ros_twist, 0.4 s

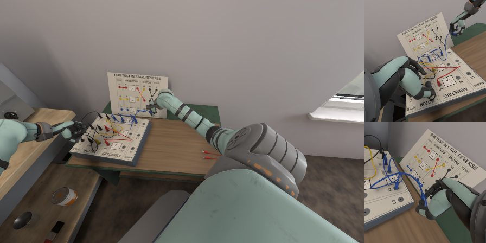R 558 -325 168, 11 29 -95, 93 -38 -1, 2, tips 18 28 90, 15 47 91, 5 37 53. L 584 3 239, -26 -27 -93, -72 69 0, 11, tips 14 -22 90, 14 -57 92, 6 -36 62. Base. Head -46 46. Camera 86 -60 699, 42 -50 -75, -72 -69 5

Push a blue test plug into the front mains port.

right_twist: {linear: {x: 0.042, y: 0.061, z: -0.003}, angular: {x: 0.94, y: -0.28, z: 0.42}}
right_gripper: {position: 0.000}
right_thumb: {thumb_x: 0.000, thumb_y: 0.000, thumb_z: 0.000}
right_index: {index_x: 0.000, index_y: 0.000, index_z: 0.000}
right_middle: {middle_x: 0.000, middle_y: 0.000, middle_z: 0.000}
left_twist: {linear: {x: 0.000, y: 0.000, z: 0.000}, angular: {x: 0.00, y: 0.00, z: 0.00}}
left_gripper: {position: 0.011}
left_thumb: {thumb_x: 0.000, thumb_y: 0.000, thumb_z: 0.000}
left_index: {index_x: 0.000, index_y: 0.000, index_z: 0.000}
left_middle: {middle_x: 0.000, middle_y: 0.000, middle_z: 0.000}
cmd_vel: {linear: {x: 0.000, y: 0.000}, angular: {z: 0.000}}
head: {pan: 0.00, tilt: 0.00}
